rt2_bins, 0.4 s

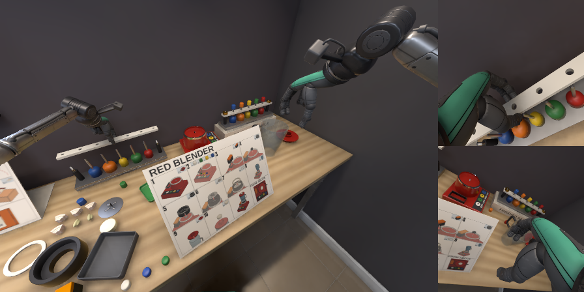R 497 -218 366, -1 1 -100, 97 26 -1, 63, tips 15 7 125, 24 85 125, 6 85 125, -10 40 66, -22 39 59. L 645 483 178, 2 0 -100, -85 -53 -1, 28, tips 15 -23 124, 24 -65 126, 6 -65 125, -10 -43 56, -22 -42 50. Base. Head 0 36. Camera 111 0 569, 78 0 -63, 0 -100 0

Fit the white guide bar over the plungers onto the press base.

0 128 128 128 128 128 128 88 128 128 128 128 128 128 128 128 128 128 128 128 128 128 128 121 128 102 128 131 128 220 128 128 128 128 128 128 128 128 128 128 128 128 128 128 128 128 128 128 128 128
